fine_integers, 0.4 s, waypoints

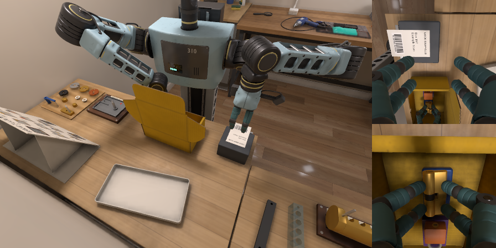R 260 -50 38, 0 0 -100, -100 8 0, 19, tips 19 -18 129, 19 17 129, -19 17 129, -19 -18 130. L 313 268 225, 0 0 -100, 99 -10 0, 51, tips 19 34 131, 19 -34 131, -19 -34 131, -19 34 131. Base. Camera 738 248 647, -62 -25 -74, -35 94 -3
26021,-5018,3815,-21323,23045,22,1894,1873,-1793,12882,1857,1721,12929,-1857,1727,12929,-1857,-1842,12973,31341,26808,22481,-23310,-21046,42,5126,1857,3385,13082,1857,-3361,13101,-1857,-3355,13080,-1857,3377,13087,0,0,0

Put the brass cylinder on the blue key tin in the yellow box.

26005,-5018,3853,-21398,23011,33,4070,1873,-2673,13032,1857,3074,13126,-1857,3093,13131,-1857,-2858,13074,31384,26784,22443,-23355,-21069,9,5217,1857,3367,13080,1857,-3390,13102,-1857,-3384,13081,-1857,3412,13090,68,-31,0
